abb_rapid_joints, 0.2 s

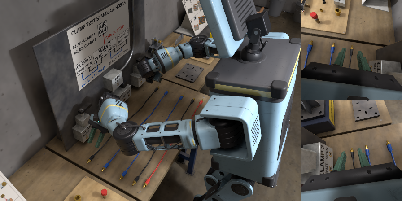R joints 87 17 -98 66 55 -104 -41, 549 -249 102, 3 -66 -75, -100 -5 1, 36. L joints 81 26 -87 69 44 -105 -51, 557 318 101, 4 65 -76, 100 -7 -1, 36. Torso joints 499. Base. Camera -71 878 1082, 38 -64 -67, -86 -51 1
T_ROB_R: MoveAbsJ [87.3,16.9,-98.3,65.5,55.0,-104.4,-41.4], vmax, fine, tool0;
T_ROB_R: g_MoveTo 35.7;
T_ROB_L: MoveAbsJ [81.4,25.6,-86.9,68.5,43.8,-104.9,-50.8], vmax, fine, tool0;
T_ROB_L: g_MoveTo 35.7;
Set_torso [498.8];
Set_base [0.0,0.0,0.0];

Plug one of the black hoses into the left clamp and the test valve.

T_ROB_R: MoveAbsJ [86.2,13.4,-97.8,57.2,55.2,-103.2,-42.4], vmax, fine, tool0;
T_ROB_L: MoveAbsJ [81.0,22.8,-86.6,61.5,43.4,-103.3,-51.0], vmax, fine, tool0;
